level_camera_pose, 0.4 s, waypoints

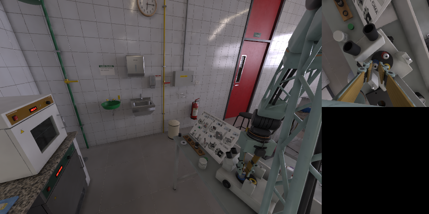R 481 573 443, 0 100 0, 97 0 -24, 26. Base. Camera 713, 0 37 93, 100 0 0
R620643361500600500597500476026 B500500500

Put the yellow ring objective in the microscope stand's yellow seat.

R620643361500600501597500476038
